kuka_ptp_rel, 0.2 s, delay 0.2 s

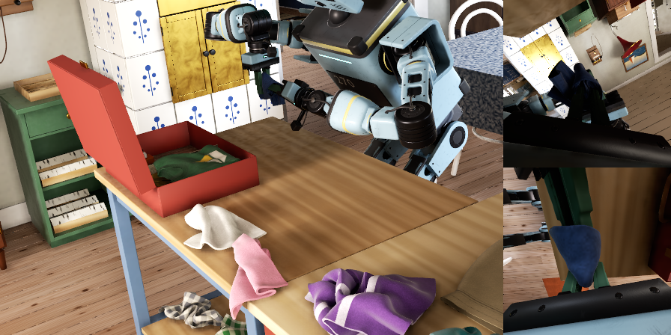R joints 139 25 -81 114 107 -99 -8, 413 -66 158, 1 -1 -100, 99 16 1, 17. L joints 101 51 -80 134 41 0 172, 406 -10 168, 15 -99 6, 75 16 64, 13. Torso joints 278. Base. Camera 1476 1839 791, -43 -82 -38, -86 50 -11

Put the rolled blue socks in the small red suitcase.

R: PTP_REL {A1 -0.15, A2 1.33, A3 0.22, A4 0.43, A5 -0.01, A6 -0.37, A7 -0.85}
R: GRIP(15.1)
